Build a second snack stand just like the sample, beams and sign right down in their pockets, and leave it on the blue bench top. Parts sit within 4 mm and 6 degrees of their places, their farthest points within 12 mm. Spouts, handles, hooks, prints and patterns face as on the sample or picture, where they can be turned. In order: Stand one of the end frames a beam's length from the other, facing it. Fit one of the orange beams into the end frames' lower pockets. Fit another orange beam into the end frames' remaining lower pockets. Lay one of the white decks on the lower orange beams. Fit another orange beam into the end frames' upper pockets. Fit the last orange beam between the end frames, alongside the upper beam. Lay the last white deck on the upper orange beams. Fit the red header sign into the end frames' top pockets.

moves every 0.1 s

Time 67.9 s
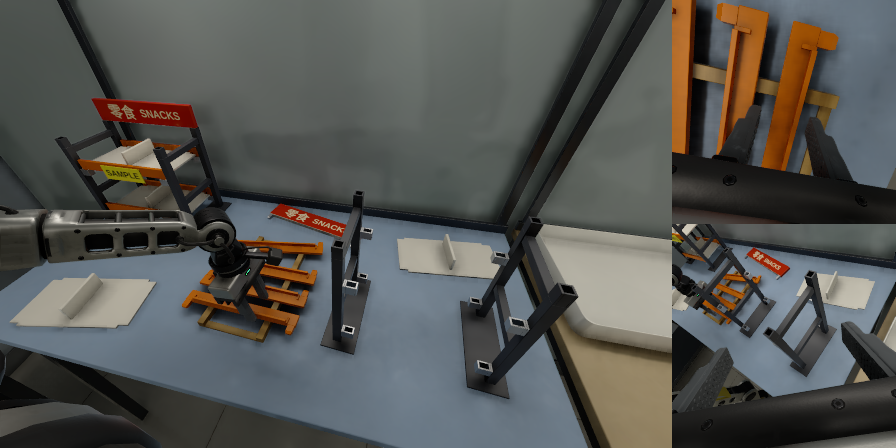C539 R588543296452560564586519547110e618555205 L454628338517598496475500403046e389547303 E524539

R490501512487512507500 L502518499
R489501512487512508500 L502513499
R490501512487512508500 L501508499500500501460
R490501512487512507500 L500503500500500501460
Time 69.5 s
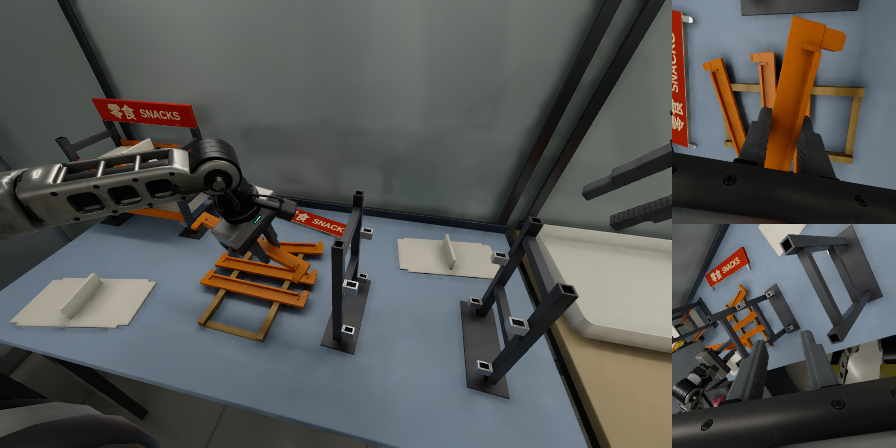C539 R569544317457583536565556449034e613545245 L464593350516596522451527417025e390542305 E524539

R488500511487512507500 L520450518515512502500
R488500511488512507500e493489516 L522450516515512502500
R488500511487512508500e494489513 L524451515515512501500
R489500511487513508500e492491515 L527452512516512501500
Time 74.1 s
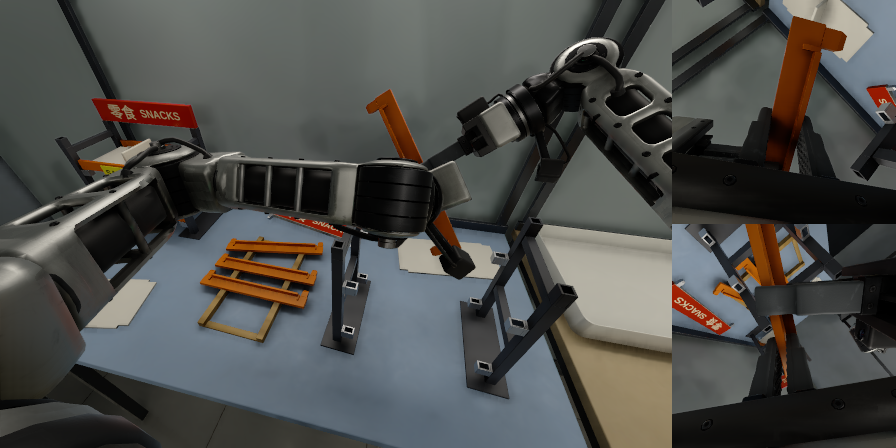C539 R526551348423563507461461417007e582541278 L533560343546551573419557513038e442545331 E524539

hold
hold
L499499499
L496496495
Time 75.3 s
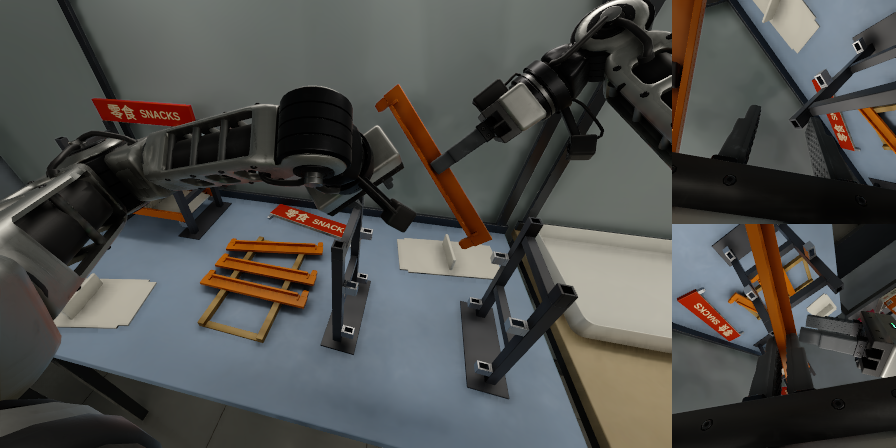C539 R534546346433574504460469414007e583535278 L508559346533570563420556480046e425542328 E524539

R529483490501494482500 L460520513484488499500
R528486487501494481500 L460524511485489499500
R523491484501494482500 L462526510485489499500
R514501482501494482500e509485494 L464528509484488499500
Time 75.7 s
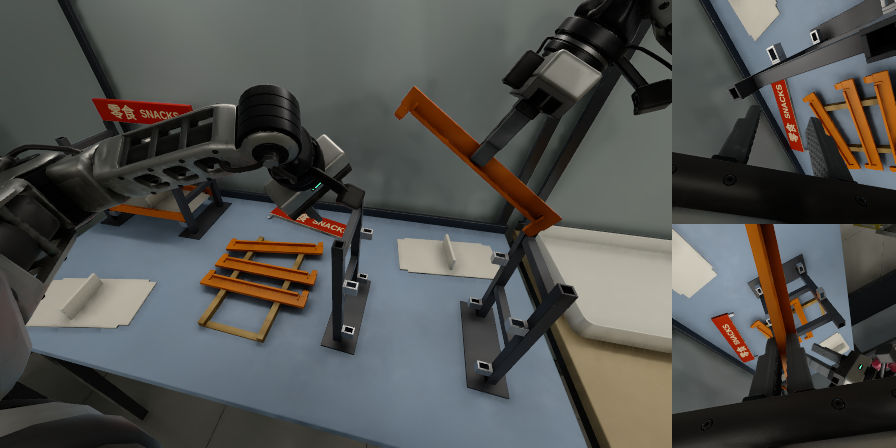C539 R545542340456590501460482410007e584524277 L491570351524583550426549454046e410544322 E524539

R506510482501493481500e509484493 L465530508484488499500
R497518484500493481500e505484494 L467533507485488499500
R490522487500494482500e499485498 L469535506485488498500
R488525491499495482500e492485501 L471538504485488498500
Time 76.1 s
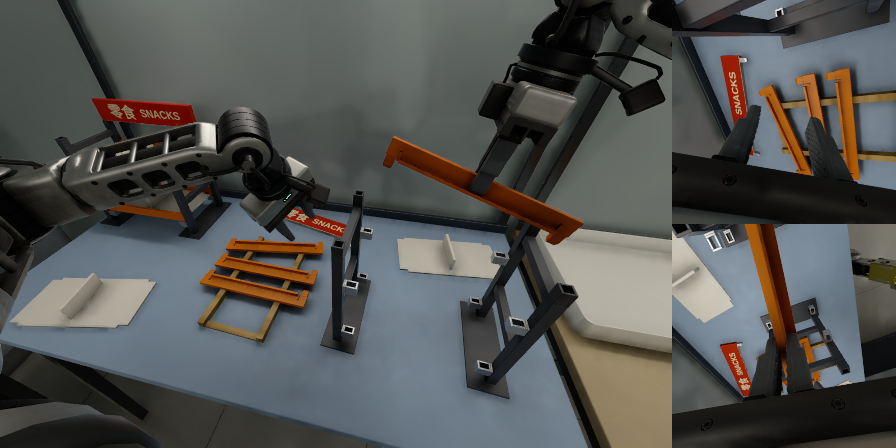C539 R543550334483599499466493406007e587518274 L477585354519593533438537431046e399545314 E524539

R487524495499494482500 L472539502486488499500
R487520498500495484500 L474540500486487499500
R488516500500496486500 L475540498486487499500
R491511501500497490500 L477541496486487499500
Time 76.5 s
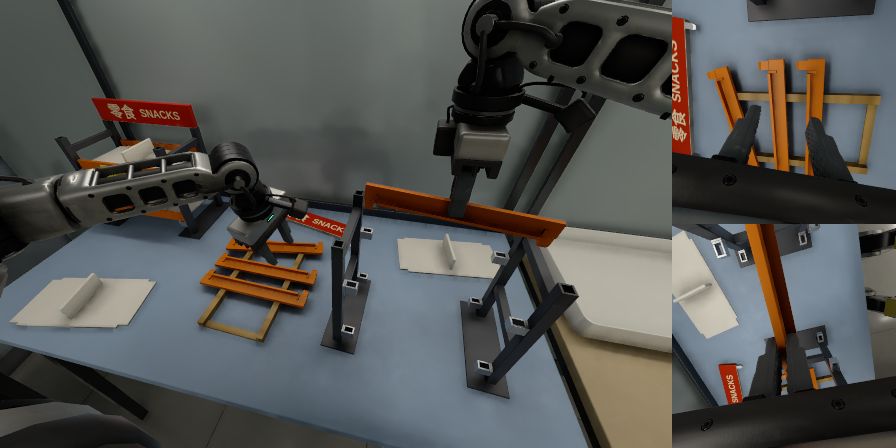C539 R537558333507600498472500404007e579515278 L466602353516597515454521414046e394546309 E524539

R494507501500498494500 L478541495486487499500
L480539493487487499500
L482536493488489499500
L486528494491491499500
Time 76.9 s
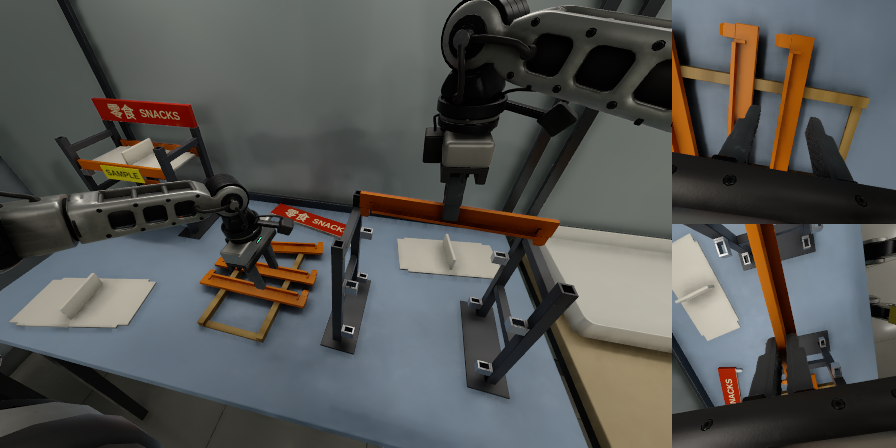C539 R537559333510599498473501404007e577515279 L457619351516599499471504404046e393549307 E524539

L491519496494494500500
L496509498497497500500
R500500500
hold
hold
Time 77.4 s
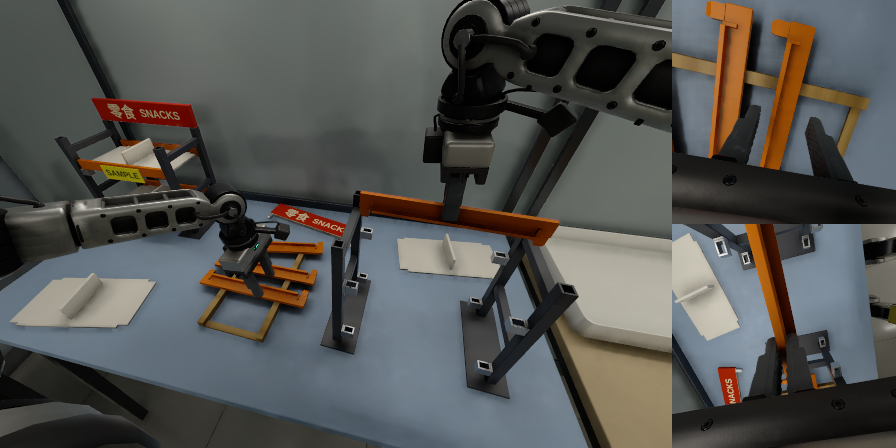C539 R537559333510599498473501404007e577515279 L456622350517598496475500403046e393550307 E524539

R499506500
R499513500
R499523501
R500531501499499501500
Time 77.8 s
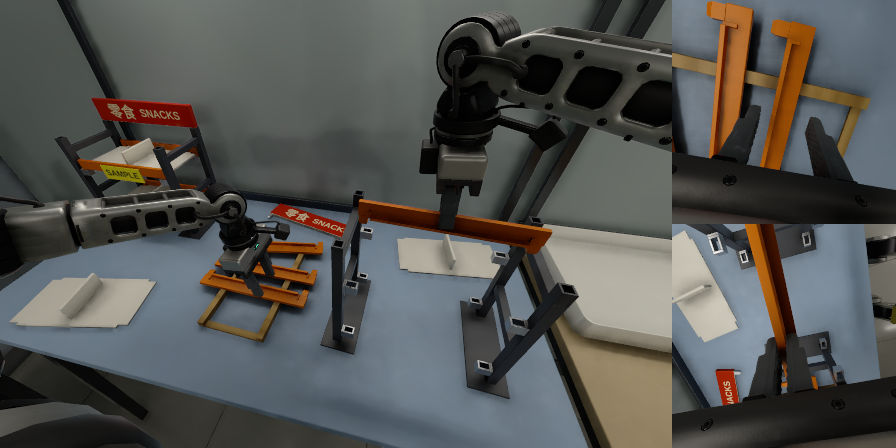C539 R536565333510599498473501404007e577517279 L456622350517598496475501403046e393550307 E524539

R500540501
R501546502
R501551504
R501552506
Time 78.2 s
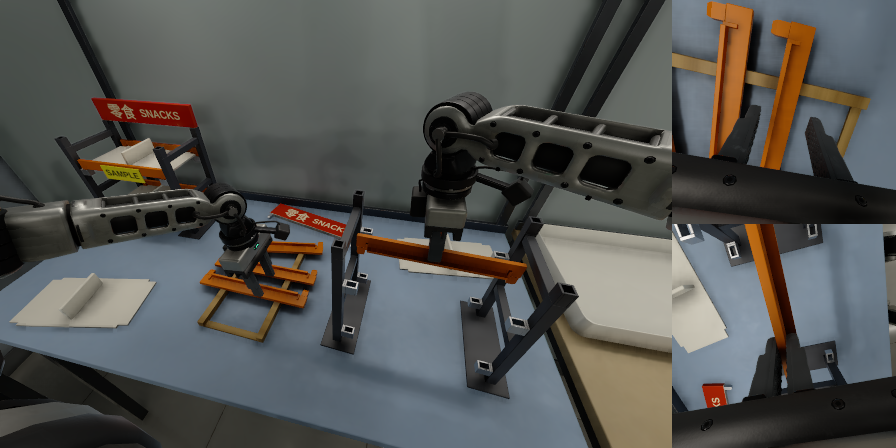C539 R536585334509600497473499404007e578528280 L456622350517598496475501403046e393550307 E524539

R503549510
R505543515
R507536521
R507531525
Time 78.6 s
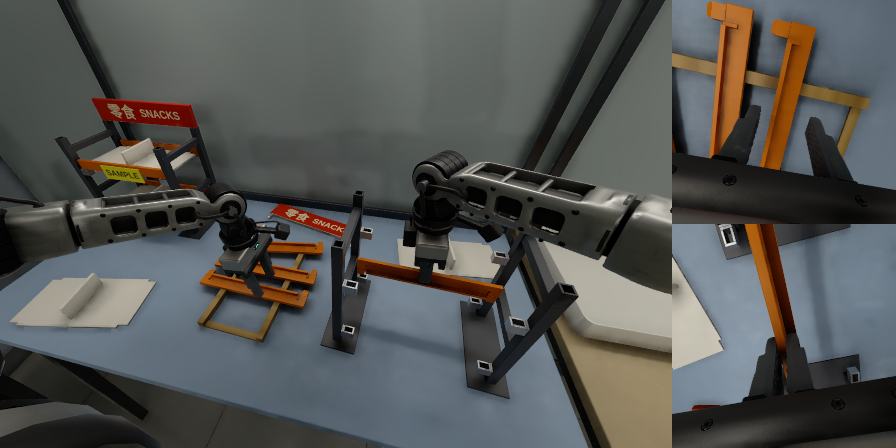C539 R538604340509600496473499404007e572538282 L456622350517599496475501403046e393550307 E524539

R507526524
R505521520
R504515514
R502509508
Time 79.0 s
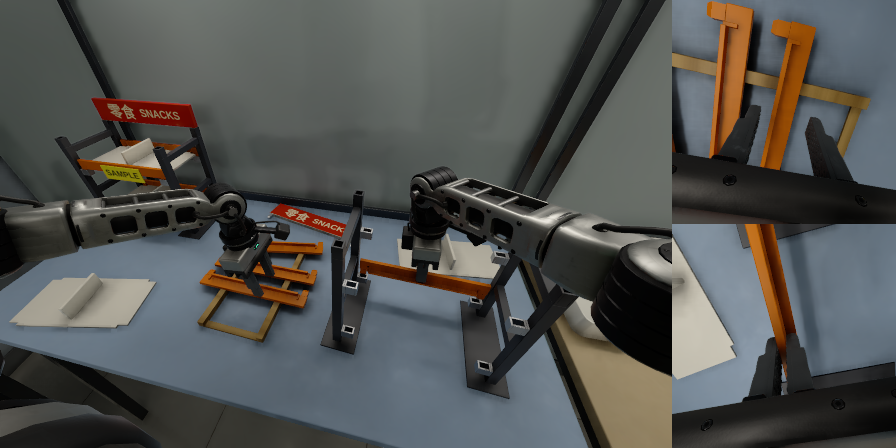C539 R541614349509600497473499404007e561544285 L456622350517599496475501403046e393550306 E524539

R501504504
hold
hold
hold
hold
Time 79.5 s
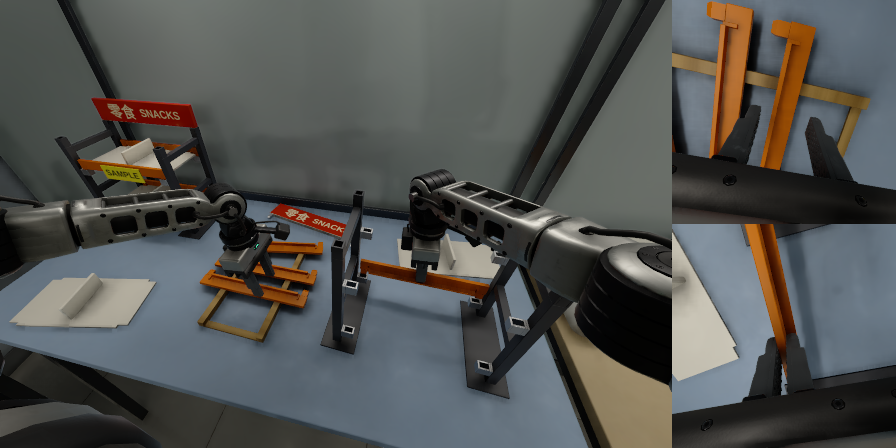C539 R541615350509600497473500404007e559545285 L456622350517598496475501403046e393550307 E524539

R500501500 L500503500
R500503500 L501507500
R500506500 L502512499
R500508500 L503517499
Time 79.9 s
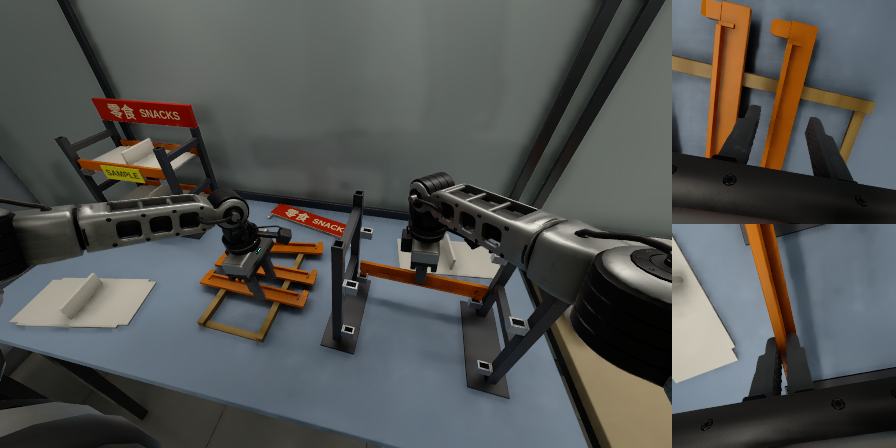C539 R541617350509600497473499404007e558546285 L456626350517598496475501403046e394551307 E524539

R500510500 L503519499
R500511500 L503518499
R500511500 L502512500
R500511500 L501507500499500500460
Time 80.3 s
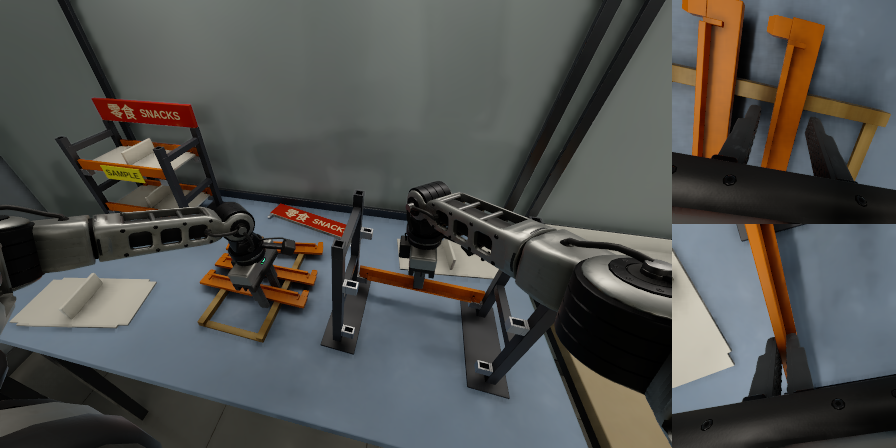C539 R541622350509600497473500404007e555548285 L457632350517598496475500403046e396555308 E524539

R500508500 L500504500499500500460
R500505500 L500501500500500500460
L500500500
hold
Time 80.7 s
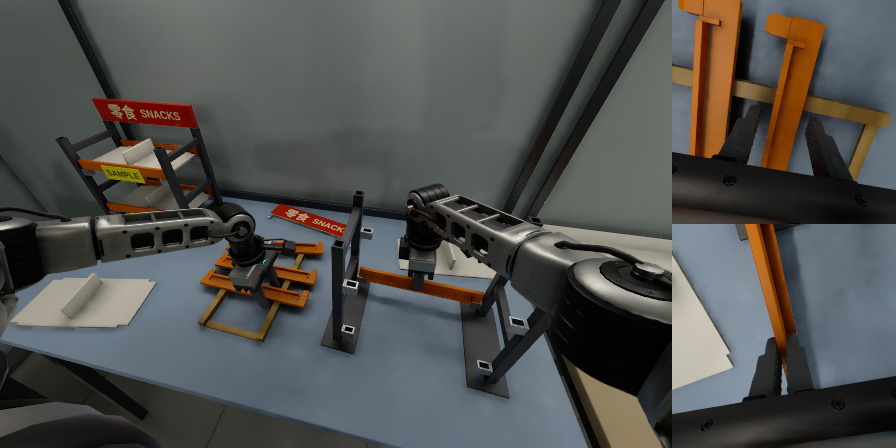C539 R541622350509600497473500404007e554549285 L457633350517598496475500403041e396555308 E524539

hold
L500500501500500500475
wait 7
L500501501
hold
hold
R500503500
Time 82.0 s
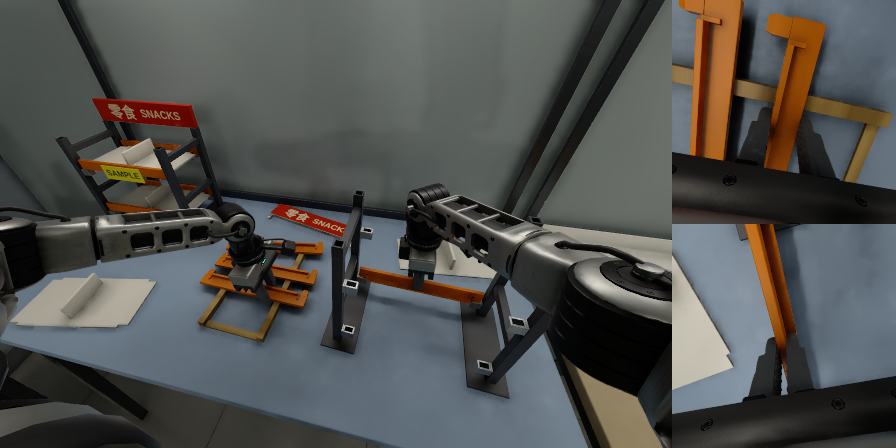C539 R541622350509600497473500404007e554549285 L457633350517598496475500403026e396555308 E524539

R500500500500500500521
hold
hold
hold
R500498500 L500500500
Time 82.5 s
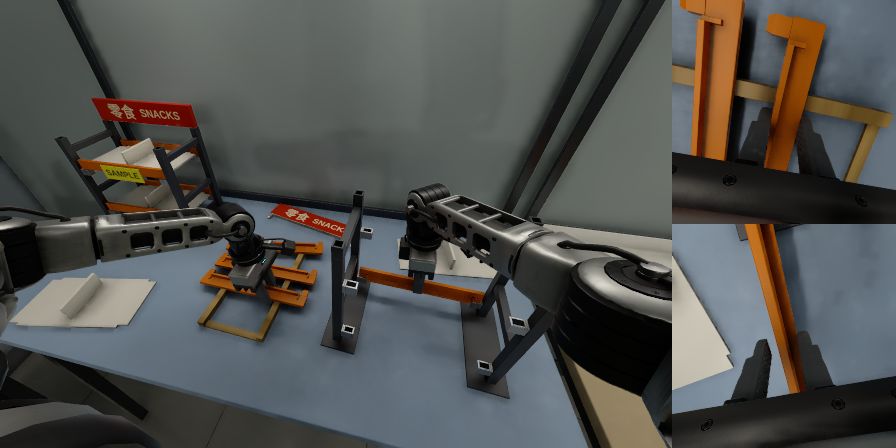C539 R541622350509600497473500404028e555549284 L457633350517598496475500403026e396555308 E524539

R499493500 L500495500
R499485500 L500489500
R498473499501499500500 L501478501499499500500
R497463496502497499500 L502469501498498500500
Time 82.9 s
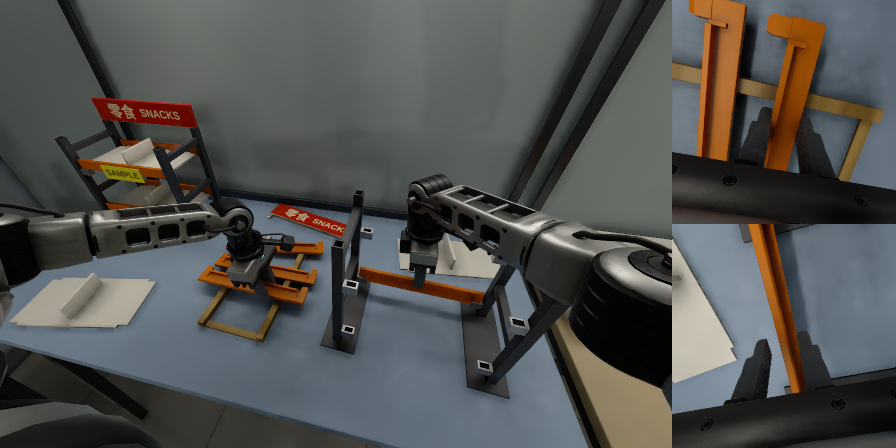C539 R540615350509600498474500403028e559545285 L457628350517598495475499403026e395553307 E524539

R496457491504493499500 L503459501495497499500
R494456485507490499504 L504454501492495499500
R494458480509487498500 L508448501490493498500
R493459478509485498500 L510446500488492497500
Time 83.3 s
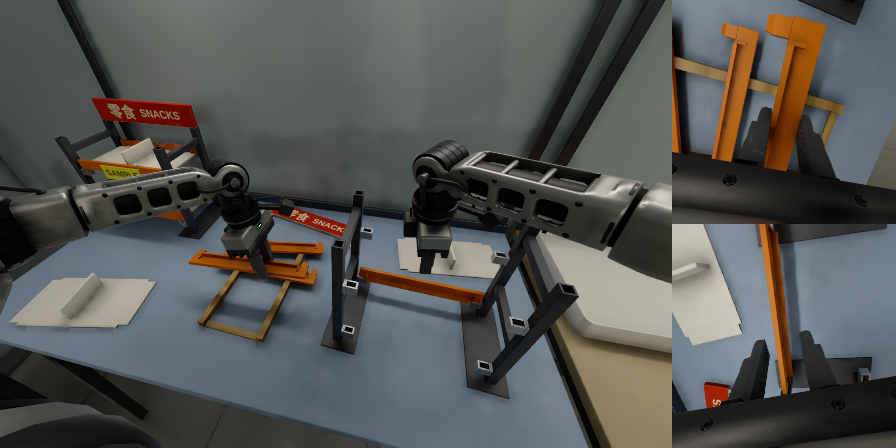C539 R538597344511599509488511401032e575533282 L459608350520597486483490402026e395549309 E524539

R492460477509483498500 L511445498487492497500e509488512
R492460477510483497500 L514445496486492497500
R492459477510484497500 L518446493486491496500
R492459477510484498503 L522449489486491496500
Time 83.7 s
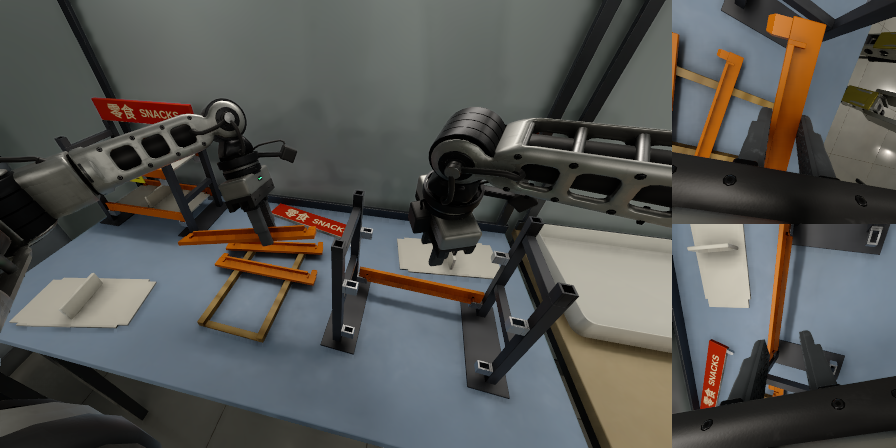C539 R535579334511596527513526404032e586522275 L466584348528591470494470405026e400544314 E524539

R491460477510483498500 L528455484486492496500
R491460477510483498500 L535460481486492496500
R492459477509484497500 L542467480485492496500
R492459477509484497500 L547472481486491495500
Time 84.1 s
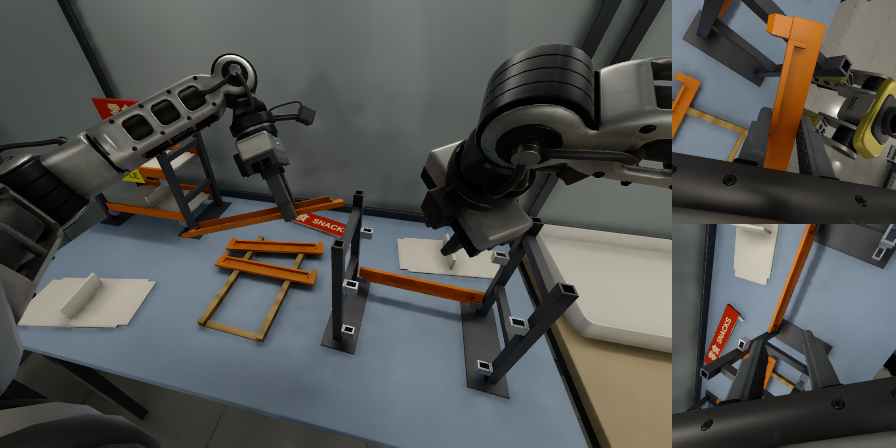C539 R531561324505590544537539416035e594513268 L480567341538581456504451413026e407543320 E524539

R492463479509485498500 L551476482486491495500
R493468481508487498500 L553479484486491494500
R495476486506490499500e506487488 L554482486486491494500
R496485492503494499500 L554484488486491494500
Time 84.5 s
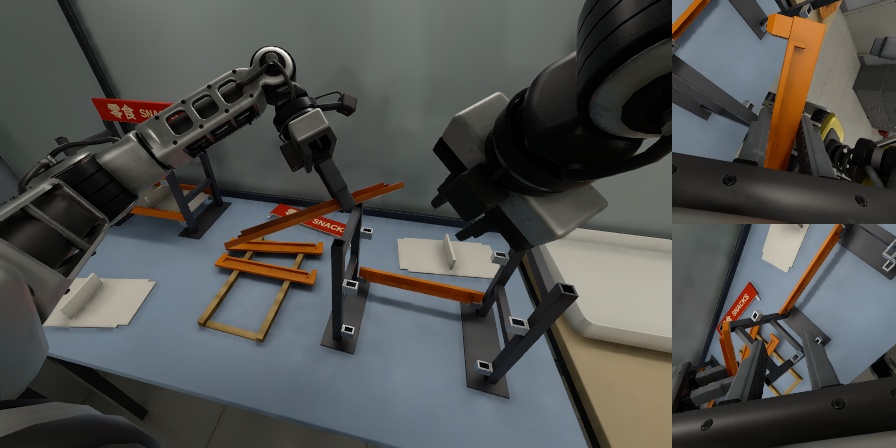C539 R529547316498584555553547430035e598506262 L503557334551567446510433426026e419546326 E524539

R498493496 L556487489487491494500
R500499499500499500500 L556492490487491494500
L553497490488491495500
R500500500 L547501491490492495500
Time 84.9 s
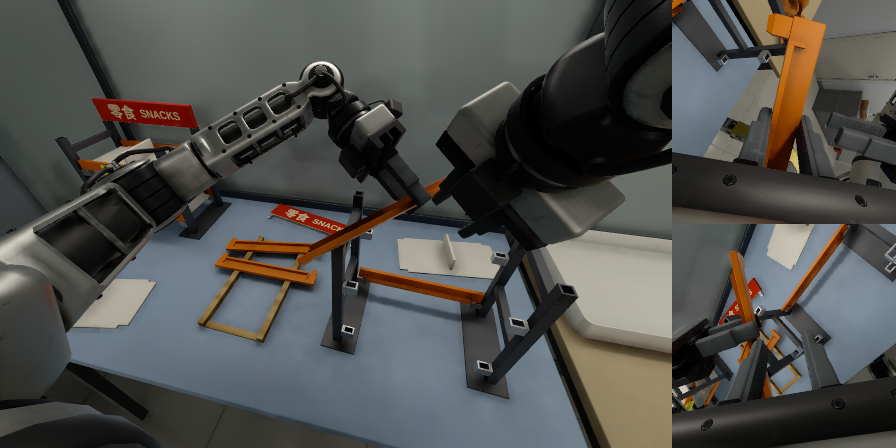C539 R528545315497583556555548432035e598506261 L527553329563551442512419442026e433550329 E524539

L535503494493494496500
L523504497496496498500
L512504499498498499500
L504502499
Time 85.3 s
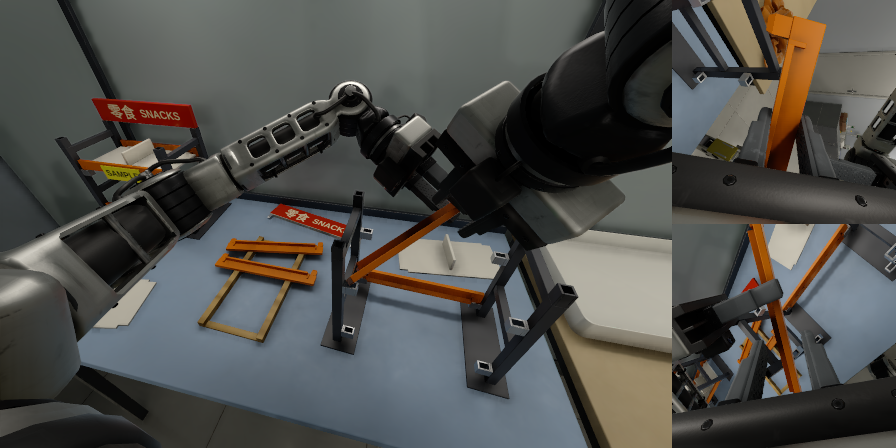C539 R528545315497583556555548432035e598506261 L539555327568544442512415449026e439553329 E524539

hold
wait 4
L499500500
hold
hold
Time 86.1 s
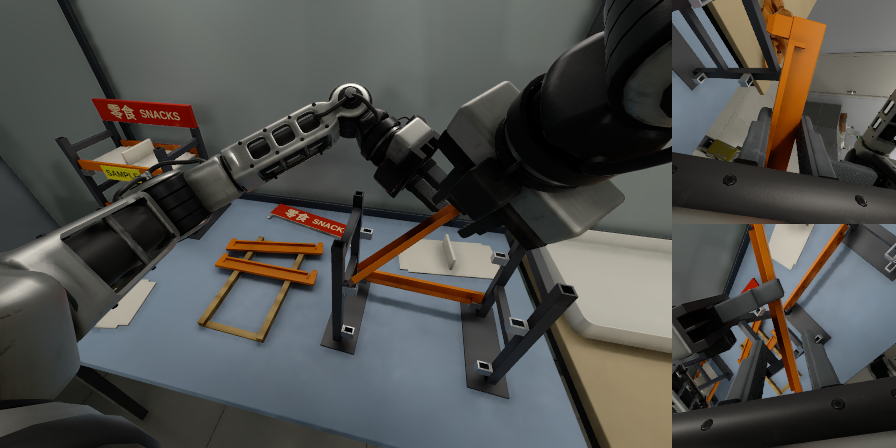C539 R528545315497583556555548432035e598506261 L538555327568544442512415449026e439553329 E524539

hold
R499504503
R499509506
R499515510501500500500
R498519512
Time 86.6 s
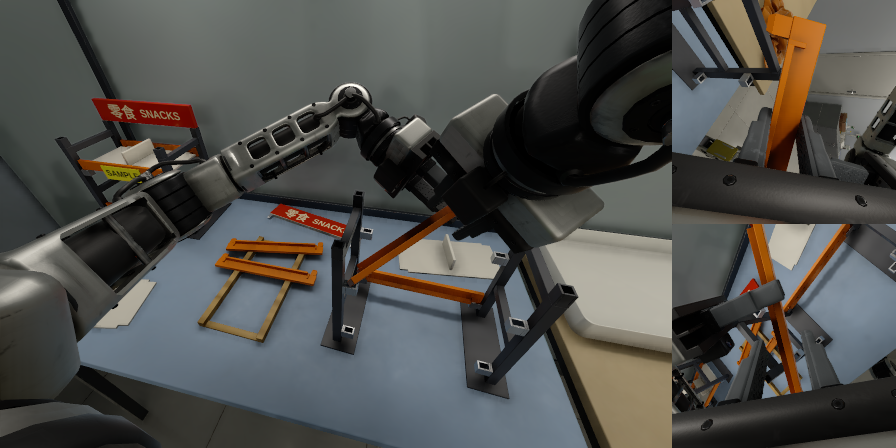C539 R528549317497583556555548432035e598508262 L538555327568544442512415449026e439553329 E524539

R498520513
R498518512
R499513509
R500508505
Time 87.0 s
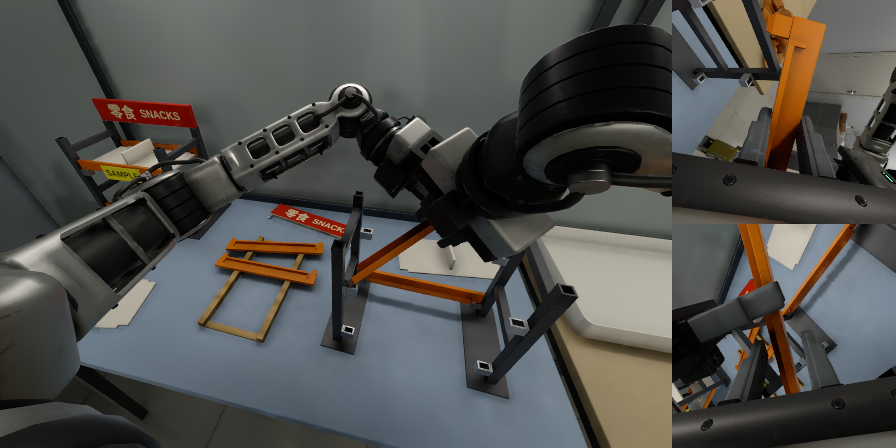C539 R527556322497583556555548432035e596512265 L538555327568544442512415449026e439553329 E524539

R500503502
hold
R500500500
R500500500500500500465
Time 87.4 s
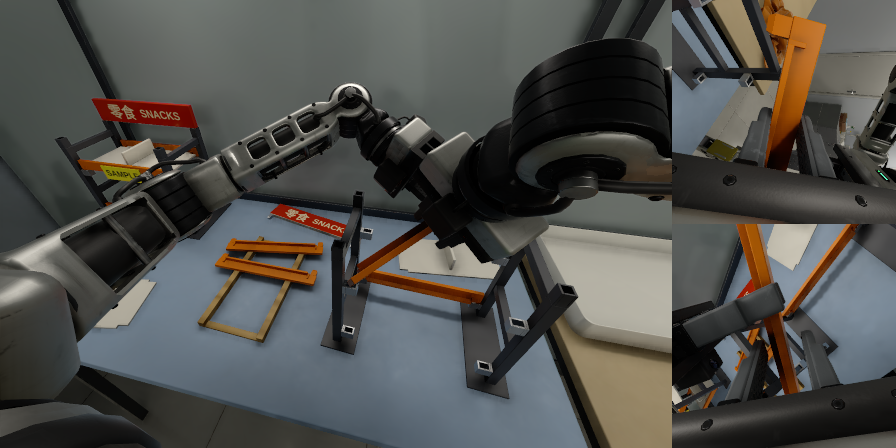C539 R527557323497583556555548432035e596513266 L538555327568544442512415449026e439553329 E524539

hold
hold
hold
L500500499500500500520
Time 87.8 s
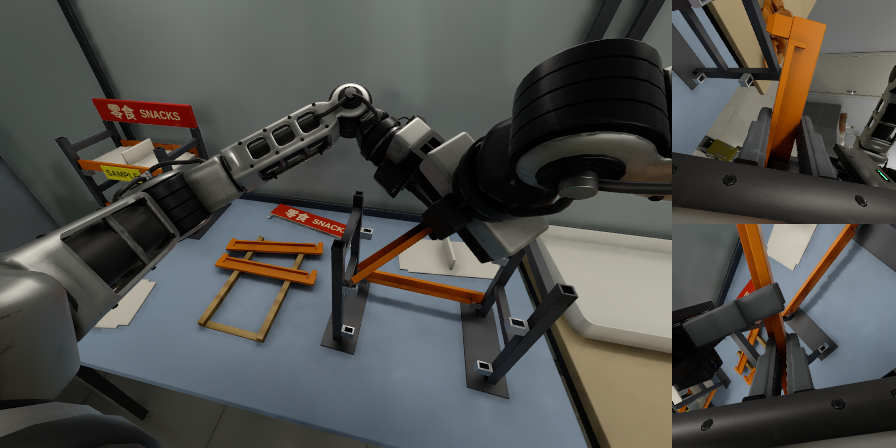C539 R527557323497583556555548432007e596513266 L538555327568544442512415449026e439553329 E524539

hold
L500500500
hold
L497498502
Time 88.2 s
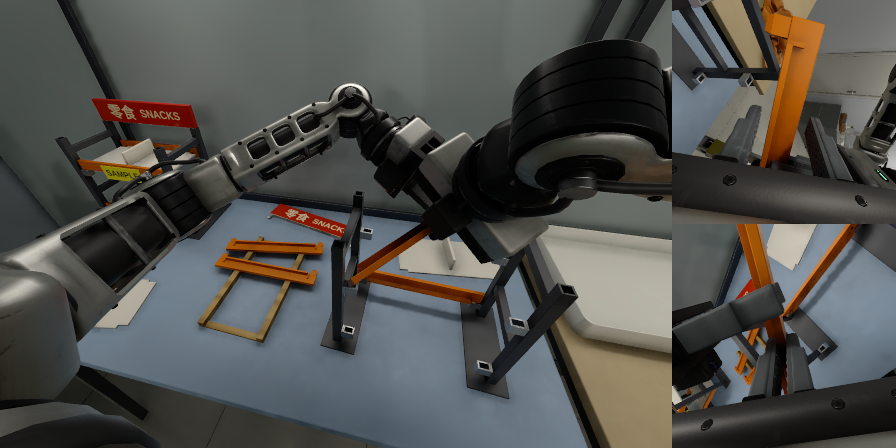C539 R527557323497583556555548432007e596513266 L538555327568544442512415449046e439553329 E524539

L492495506
R497502497499501501500 L482493512500499501500
R493507493498502502500 L471494515501497502500
R490517489496504504500 L461499514503495503500
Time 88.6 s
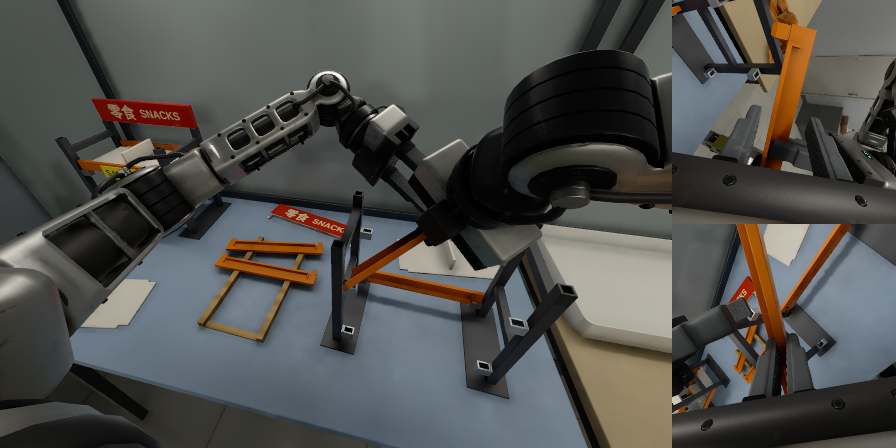C539 R525560321496584554553548430007e595513266 L529552332569546445515416449046e434551328 E524539

R488528486494507506500 L454506511504493505500
R489536486492510508500e493516509 L450512509505492507500
R492541488490513508500 L447516507506491508500
R495543490489515506500 L447519506506490509500e448488476
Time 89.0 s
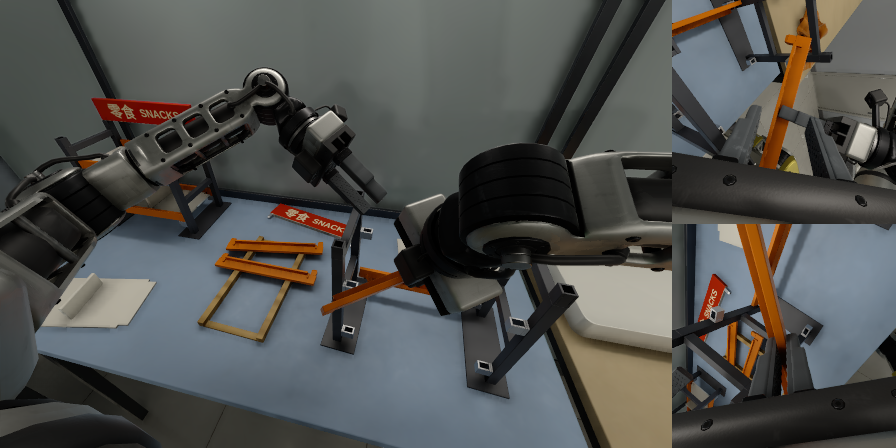C539 R521576315495590543534542416007e593520270 L507558336570558458531422445046e413549322 E524539

R496542491490515504500 L447520505506490508500
R497539492490515503500 L447521505506490508500
R498537492490516502500 L447521506505490509500
R499534491490517501500 L447521506505491509494
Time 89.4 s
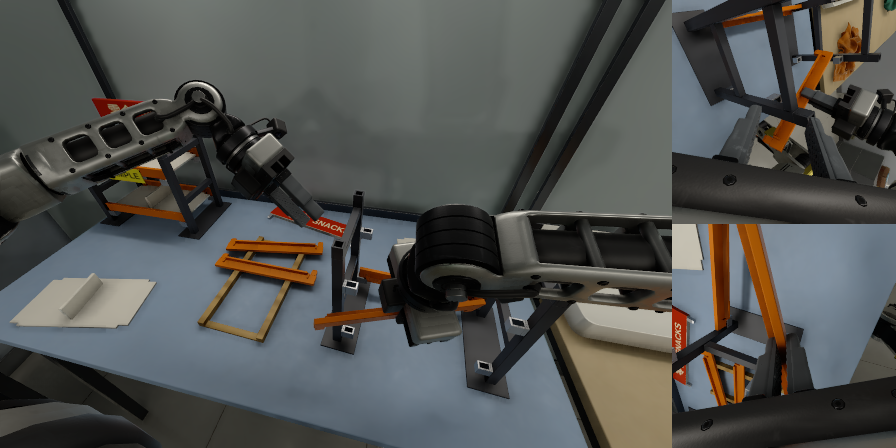C539 R520593312500595530511529405007e589531274 L483567338568569475549432445046e393542309 E524539

R500532491489516500500 L447521506505491508500
R504529491489515499500 L447522505505491508500
R509526491489515499500e495512502 L447523505505491509500
R513521491489515498500e500511499 L447522505506490509500
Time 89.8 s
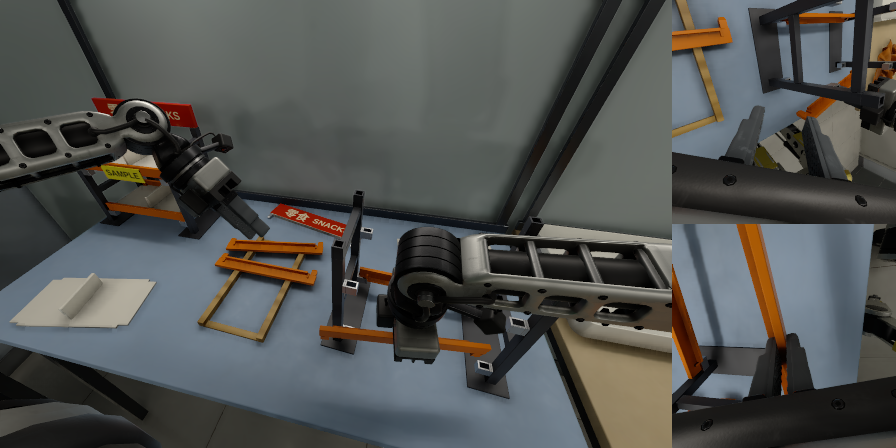C539 R522605308507599512488513402007e586538276 L460577340561579490564444448040e381532293 E524539

R516516492489514498500e502519496 L447522505505490508500
R515511493491511498500e504525493 L447522505505491508500
R512507495493508499500e503520494 L447523505505491509500
R508503498496505499500e502511496 L446522504504491509500
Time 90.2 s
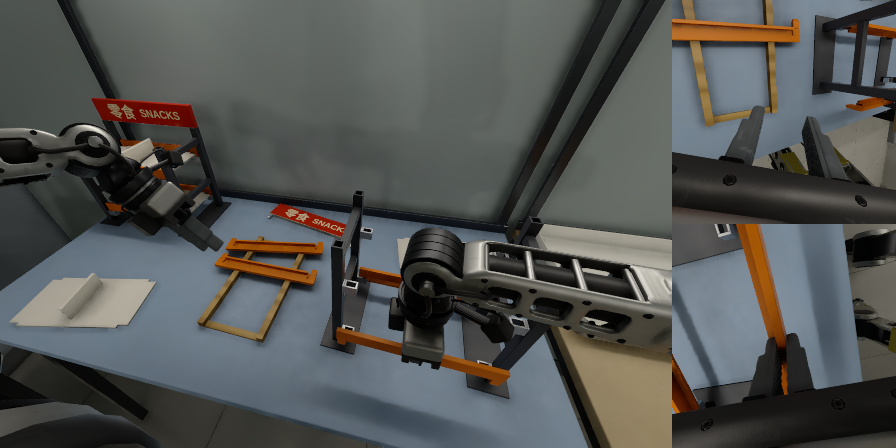C539 R528610305510600498473501404007e587547274 L437586342551586504578456455040e376520280 E524539

R504500499e502503498 L446522504504491508500
L446522504505490508500
R500500500500500500500 L446521504505490508500
L445520504504491508500
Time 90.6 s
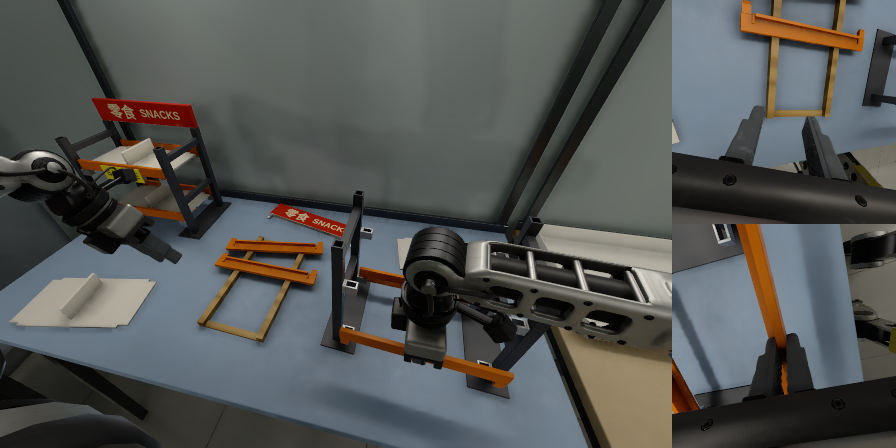C539 R529610305510599498473501404007e587548273 L413596344539590517588469464040e375514273 E524539

L446521503504491508500e499498492
R499499500 L446522502504491508500e499500494
L446521502504490508500e499501497
L446521502504490508500e499503499
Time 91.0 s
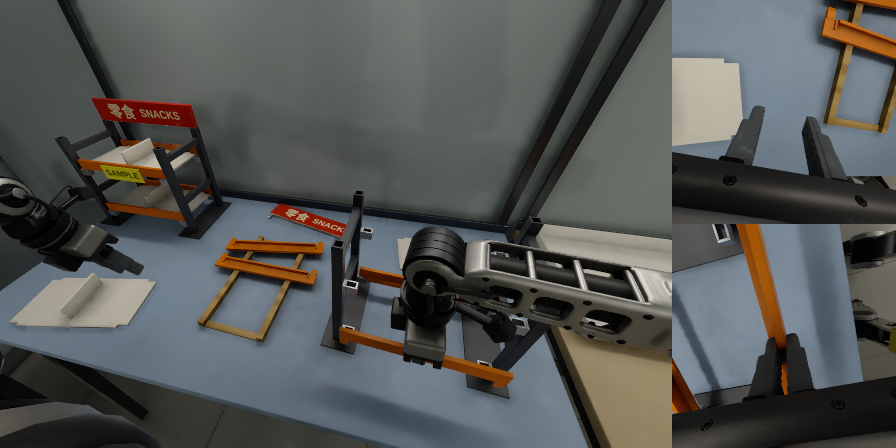C539 R529610305510599498473501404007e587548273 L389605345525593526595481476040e375514270 E524539

L446521502504491508500
L446522501503491508500
L446522500503490507500
L449521500503491507500
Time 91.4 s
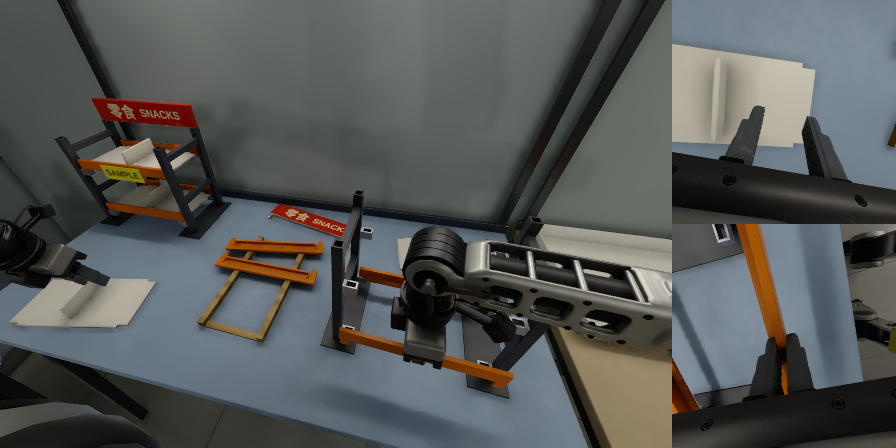C539 R529610305510599498473501404007e587548273 L366615345511594533599492489040e374517272 E524539

L453520499503492507500
L462517499503493505500
L472512499502495504500
L484506500501497503500
